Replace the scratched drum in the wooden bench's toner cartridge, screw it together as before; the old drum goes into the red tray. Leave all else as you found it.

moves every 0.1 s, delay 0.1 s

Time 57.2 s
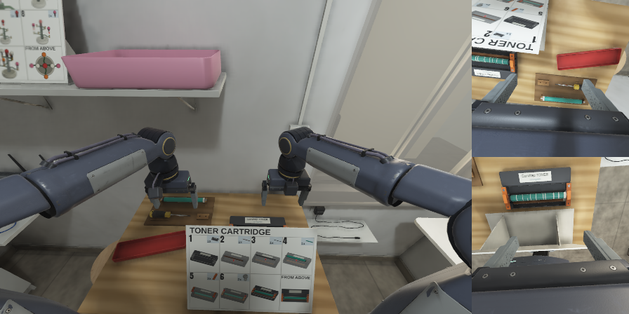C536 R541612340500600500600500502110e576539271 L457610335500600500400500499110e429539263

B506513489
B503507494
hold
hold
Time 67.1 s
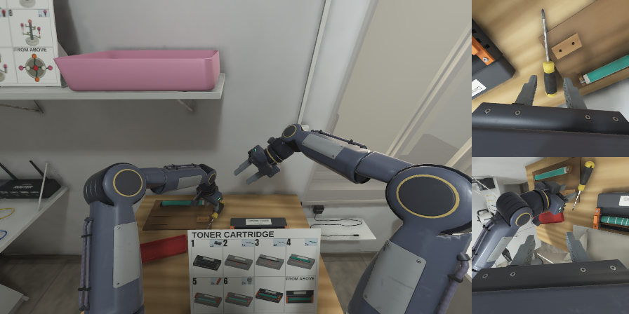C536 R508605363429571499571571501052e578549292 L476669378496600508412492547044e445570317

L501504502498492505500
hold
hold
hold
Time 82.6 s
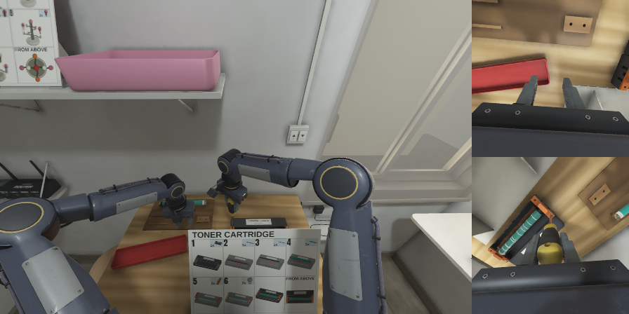C536 R500641357500600500411500545032e559559311 L450661350500600500600500502042e398577296

R501497499500469500500
R501493499500495500500
R501493499500525500500
R501496499500546500500
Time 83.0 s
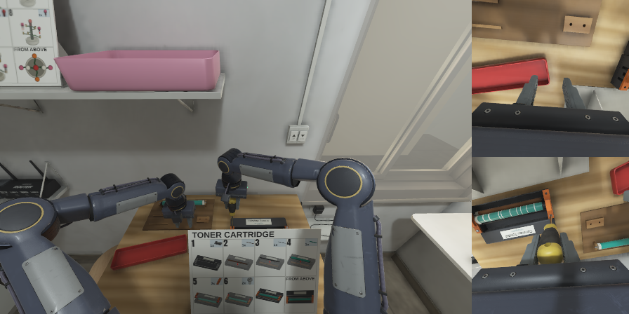C536 R500639357500600500401500516032e559559310 L450661349500600500600500502042e398577296

R501498498500556500500
R501499498500557500500
R501499498500558500500
R500499498500557500500
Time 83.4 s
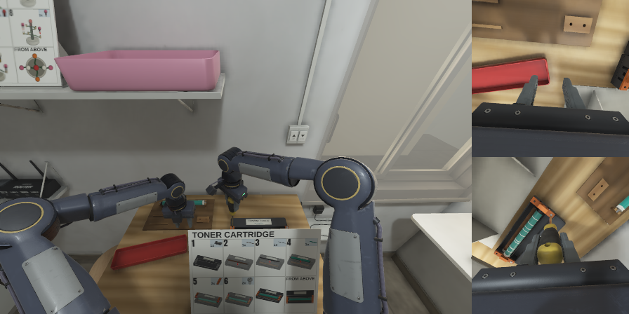C536 R500639357500600500445500583032e555556307 L450661349500600500600500502042e398577296

R500499498500557500500
R500499499500557500500
R500499499500557500500
R500499499500556500500
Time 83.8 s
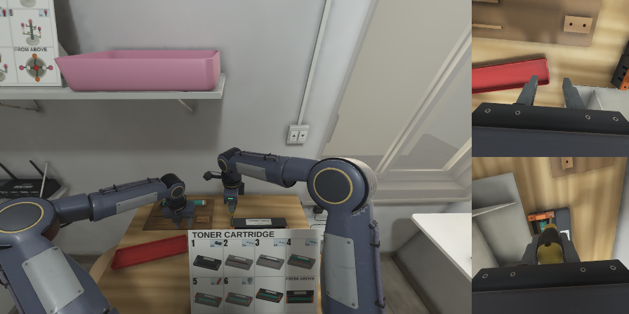C536 R500639357500600500526500597032e550553303 L450661349500600500600500502042e398577296

R500499499501558500500
R500499499501558500500
R501499499500557500500
R501499499500557500500
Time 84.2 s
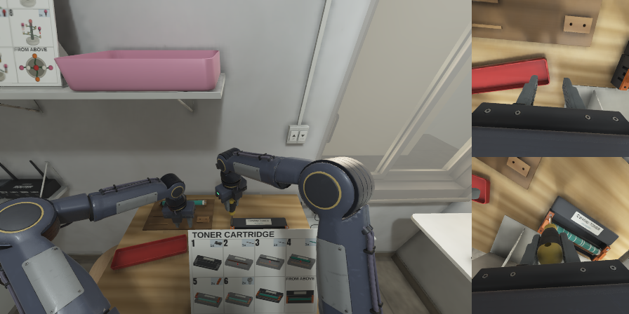C536 R499639357500600500590500543032e544551300 L450661349500600500600500502042e398577296

R500499499500557500500
R500499499500557500500
R501499500500558500500
R501499500500557500500
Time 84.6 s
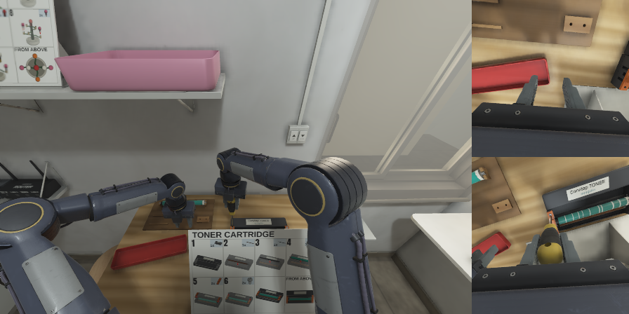C536 R499639357501600500592499460032e538550296 L450661349500600500600500502042e398577296

R501499500501557500500
R501499499501558500500
R501499499500557500500
R501500499500555500500
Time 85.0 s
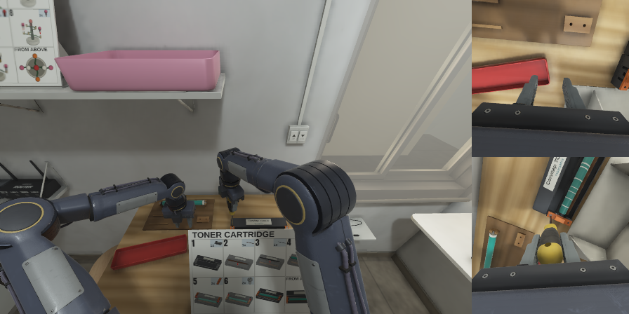C536 R499639357500600500530500405032e531549293 L450661349500600500600500502042e398577296

R501501500501538500500
R501502499501518500500
R502504499500501500500
R501505499500490500500
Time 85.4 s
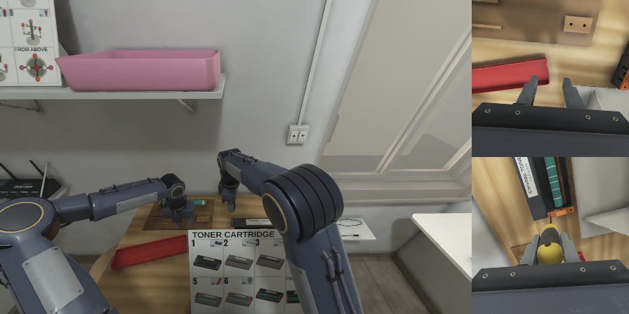C536 R499640358500600500484500401032e528550292 L450661350500600500600500502042e398577296

R501503499500490500500
hold
hold
R501501498500476500500
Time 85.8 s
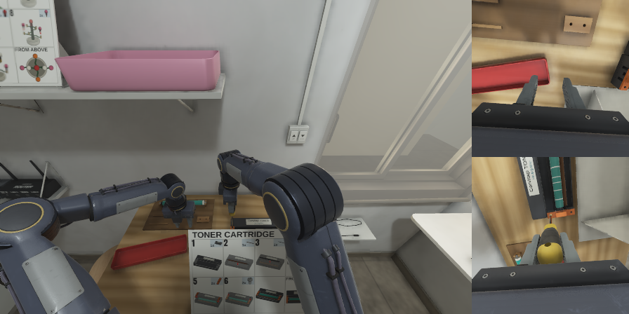C536 R499641358500600500495500400032e529550292 L450661350500600500600500502042e398577296

R501501498500452500500
R501501498499442500500
R502501499499442500500
R502501498499442500500
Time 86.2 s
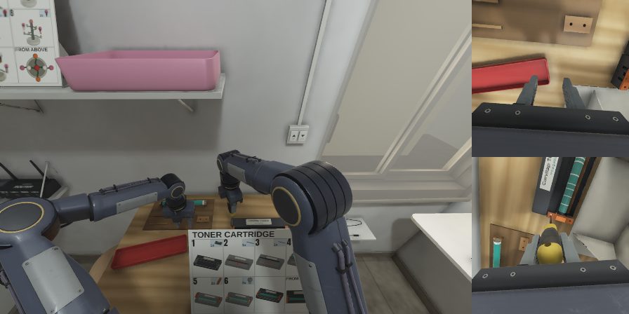C536 R499641358501600500557500418032e535550295 L450661350500600500600500502042e398577296

R502501498500441500500
R502501498500442500500
R502501499500442500500
R502501499500442500500
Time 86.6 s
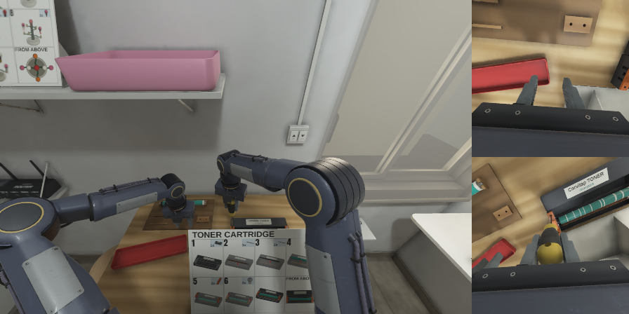C536 R499641357500600500599500489032e542551299 L450661350500600500600500502042e398577296

R502501499500442500500
R502501499500443500500
R502501499500442500500
R502501499500442500500
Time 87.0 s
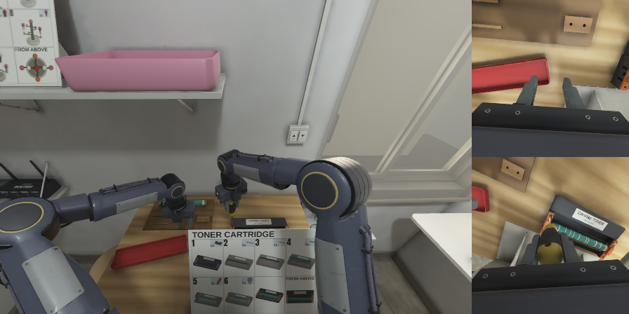C536 R499641357500600500574500567032e548552303 L450661350500600500600500502042e398577296

R502501499500441500500
R502501499500442500500
R502501499500441500500
R502501499500441500500
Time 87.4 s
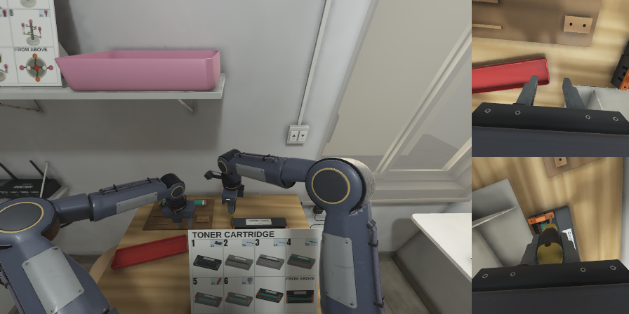C536 R500641357500600500496500600032e553555306 L450661350500600500600500502042e398577296

R501501499500442500500
R501501500500443500500
R501501500500442500500
R501501500500441500500
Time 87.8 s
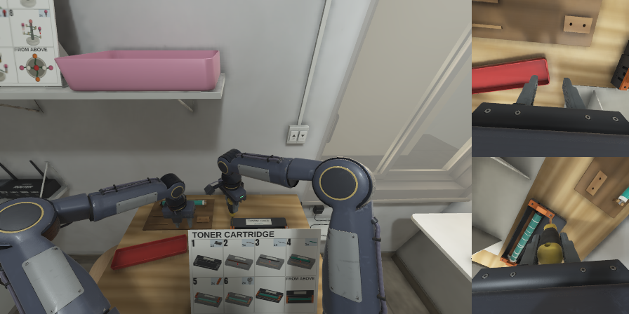C536 R500641357500600500423500564032e558559310 L450661350500600500600500502042e398577296

R501501499500445500500
R501497499500468501500
R501493499500496501500
R501493499500525500500
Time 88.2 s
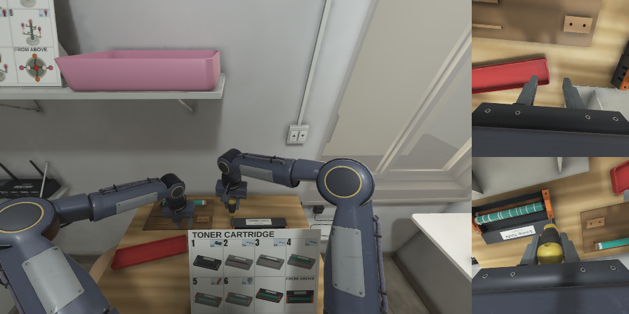C536 R500640357500600500400500509032e560560311 L450661349500600500600500502042e398577296

R501496498500546499500
R501498498500556500500
R501499499500557500500
R501499499500558500500
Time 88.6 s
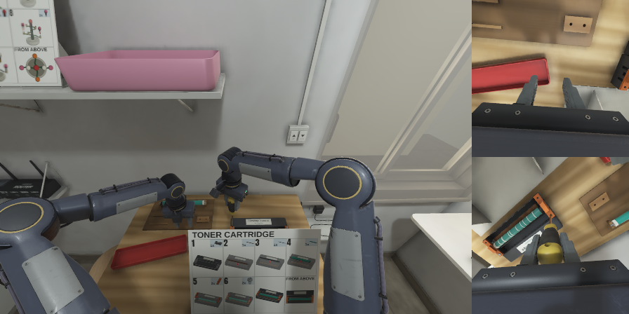C536 R500639357500600500428500570032e556557308 L450661349500600500600500502042e398577296

R500499499500556500500
R500499498500557500500
R501499498500557500500
R501499499500558500500
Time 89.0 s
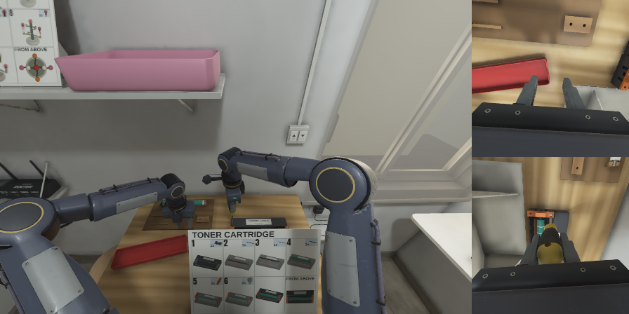C536 R500639357500600500505500600032e552553304 L450661349500600500600500502042e398577296

R500499499500557500500
R500499499500558500500
R500499499500558500500
R500499499500557500500
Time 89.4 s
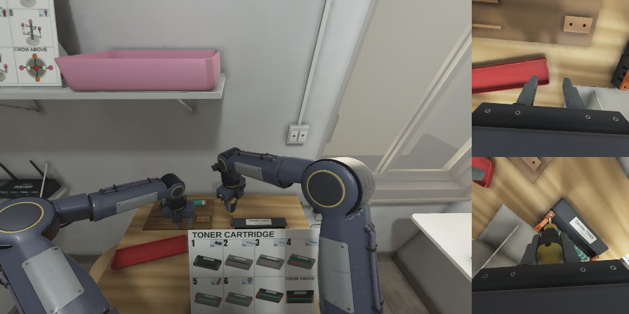C536 R499639357500600500578500562032e546551301 L450661349500600500600500502042e398577296

R500499499500558500500
R500499499500557500500
R501499499500557500500
R501499500500558500500
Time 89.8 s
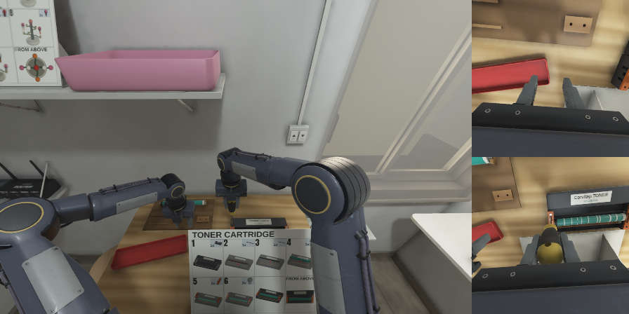C536 R499639357500600500598500481032e540550297 L450661349500600500600500502042e398577296

R501499500500557500500
R501499500500557500500
R501499499500558500500
R501499499500557500500
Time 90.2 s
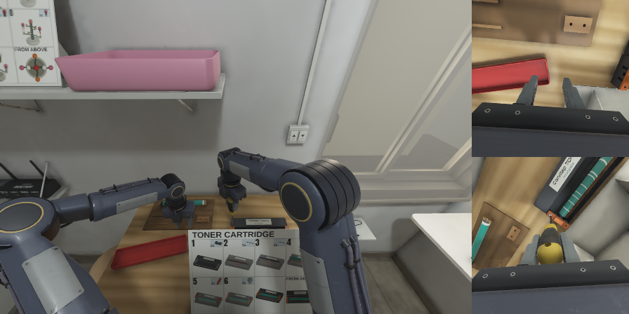C536 R499639358500600499550500413032e533549294 L450661349500600500600500502042e398577296

R501500499500555499500
R501501499501539499500
R501502499501519500500
R502504499500500500500
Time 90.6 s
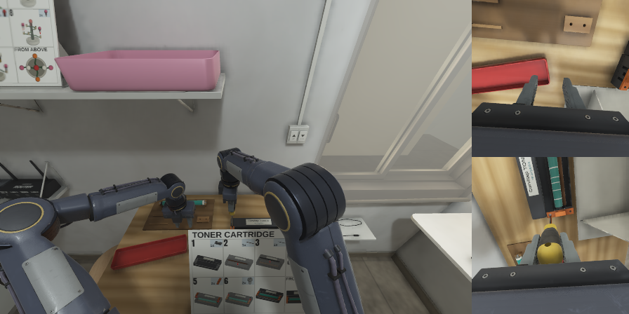C536 R499639357500600500486500401032e528550291 L450661349500600500600500502042e398577296

R502505499500486500500
R501503499500467500500
R501501498500451500500
R501501499499444500500
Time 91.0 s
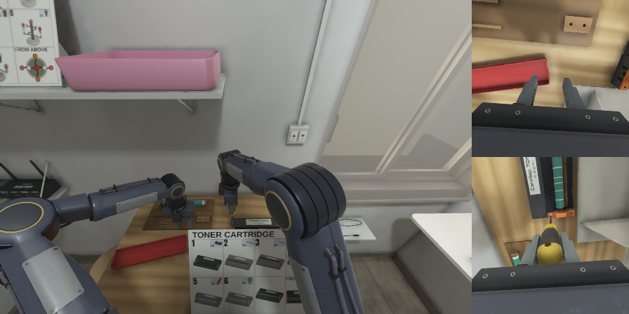C536 R499641358500600500518500402032e532550294 L450661350500600500600500502042e398577296

R501501499499443500500
R501501498500442500500
R502501498500441500500
R502501498500441500500
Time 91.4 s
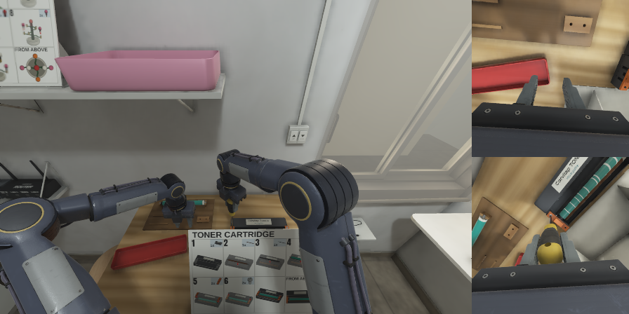C536 R499641357501600501585500448032e538550297 L450661350500600500600500502042e398577296

R502501499499441500500
R502501498500441500500
R502501498500442500500
R502501499500442500500
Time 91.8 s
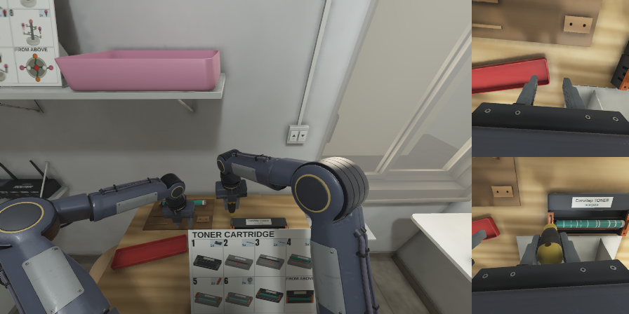C536 R499641357500600501595500531032e545551301 L450661350500600500600500502042e398577296

R502501499500441500500
R502501499500441500500
R502501499500442500500
R502501499500442500500
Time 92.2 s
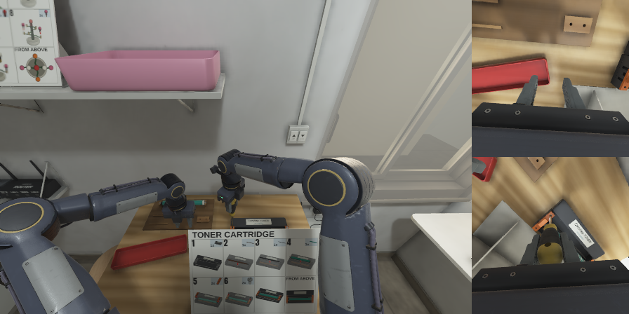C536 R499641357500600500538500592032e551554304 L450661350500600500600500502042e398577296

R502501499500442500500
R501501499500441500500
R501501500500442500500
R501501500500442500500
